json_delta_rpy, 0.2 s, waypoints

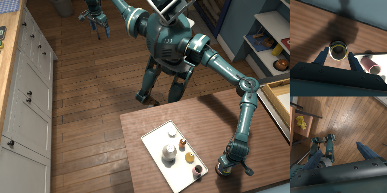R 262 -324 1186, 0 0 -100, 0 -100 0, 110. L 445 647 926, 10 15 -98, 80 -59 -1, 62. Base. Camera 825 452 1918, -41 -33 -85, -60 80 -3

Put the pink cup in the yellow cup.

{"right": {"position": {"x": -0.2, "y": -0.3, "z": 0.0}}, "left": {"position": {"x": 14.0, "y": -16.9, "z": 27.0}, "rotation": {"roll": 0.0, "pitch": 0.0, "yaw": -2.0}}, "base": {"forward": -0.1, "left": 0.0, "turn_left": 0.0}}
